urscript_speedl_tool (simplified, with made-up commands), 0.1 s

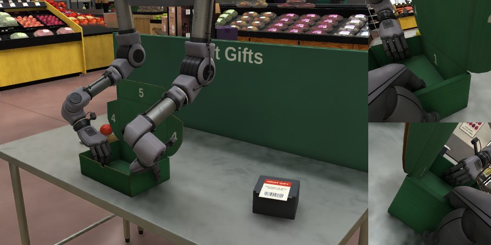R -316 602 1415, 11 99 -3, 76 -10 -64, 4, tips 15 47 122, 22 66 124, 5 67 123, -13 67 121, -33 73 109. L -107 592 1239, 31 89 35, 70 4 -71, 5, tips 17 -40 123, 22 -60 124, 5 -59 124, -12 -58 122, -30 -58 109. Base. Camera 1423, -1 31 95, 100 2 0

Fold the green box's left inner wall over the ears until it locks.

right: speedl(in_tool([0.006, 0.008, -0.009, 0.22, 0.11, 0.02]), a=5)
right: rq_move(255)
right: set_thumb([-0.019, -0.121, 0.041])
right: set_index([0.000, 0.050, 0.010])
right: set_middle([0.000, 0.024, 0.006])
right: set_ring([0.001, 0.020, 0.001])
right: set_little([0.000, 0.020, 0.000])
left: speedl(in_tool([0.000, 0.000, 0.000, 0.00, 0.00, 0.00]), a=5)
left: rq_move(255)
left: set_thumb([0.000, 0.000, 0.000])
left: set_index([0.000, 0.000, 0.000])
left: set_middle([0.000, 0.000, 0.000])
left: set_ring([0.000, 0.000, 0.000])
left: set_little([0.000, 0.000, 0.000])
set_base([0.000, 0.000, 0.00])
